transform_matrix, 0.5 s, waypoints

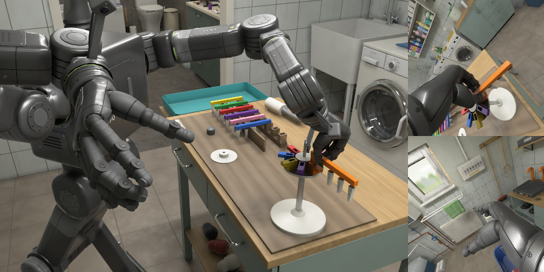R 422 -379 506, 91 4 -42, 8 -99 8, 96, tips 15 -12 123, 21 106 124, 4 106 125, -13 107 122, -28 104 102. L 541 131 243, -16 16 -97, -71 -70 0, 8, tips 14 -33 124, 21 -56 125, 3 -55 126, -13 -53 122, -28 -51 109. Base. Camera 617 -690 724, -38 80 -47, 91 41 -3
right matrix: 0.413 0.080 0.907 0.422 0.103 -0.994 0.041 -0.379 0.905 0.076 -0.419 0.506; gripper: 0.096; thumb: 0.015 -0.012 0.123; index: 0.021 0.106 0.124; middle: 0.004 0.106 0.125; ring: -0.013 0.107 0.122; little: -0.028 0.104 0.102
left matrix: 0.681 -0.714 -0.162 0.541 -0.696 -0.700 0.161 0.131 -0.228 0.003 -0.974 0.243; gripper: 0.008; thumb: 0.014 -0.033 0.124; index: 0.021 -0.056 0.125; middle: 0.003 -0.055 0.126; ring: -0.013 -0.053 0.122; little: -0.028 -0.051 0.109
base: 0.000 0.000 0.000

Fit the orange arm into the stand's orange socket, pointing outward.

right matrix: 0.412 0.080 0.908 0.422 0.105 -0.994 0.040 -0.379 0.905 0.079 -0.417 0.506
left matrix: 0.681 -0.715 -0.161 0.541 -0.696 -0.699 0.161 0.131 -0.227 0.003 -0.974 0.222; gripper: 0.000; thumb: 0.014 -0.045 0.121; index: 0.021 -0.049 0.123; middle: 0.004 -0.052 0.125; ring: -0.013 -0.052 0.121
